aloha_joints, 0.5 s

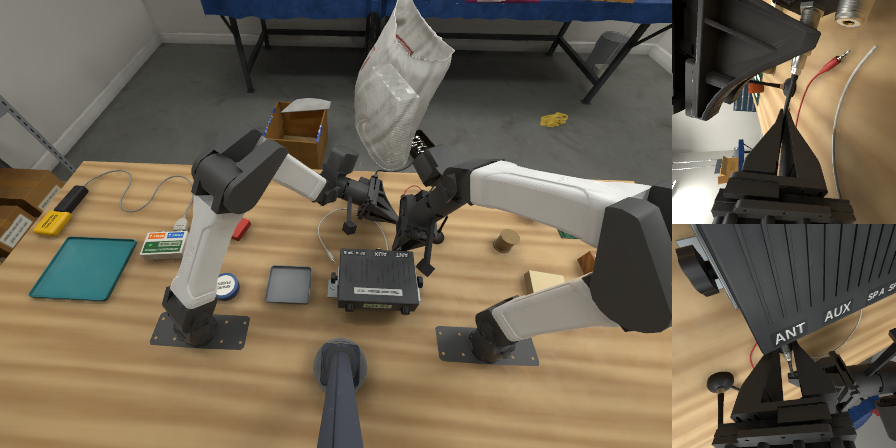R joints 27 -9 131 41 73 31, 251 -125 55, 12 38 -92, 1 92 38, 17. L joints 38 39 107 -24 33 67, 331 -122 54, -16 -94 -29, -3 29 -96, 4. Camera -88 4 634, 57 3 -82, 5 -100 0
[0.665, 0.681, 1.875, -0.425, 0.569, 1.164, 0.06, 0.468, -0.154, 2.282, 0.720, 1.281, 0.540, 0.23]

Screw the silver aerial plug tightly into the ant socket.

[0.665, 0.681, 1.875, -0.425, 0.569, 1.164, 0.02, 0.831, 0.172, 1.907, 1.141, 1.886, 0.819, 0.17]
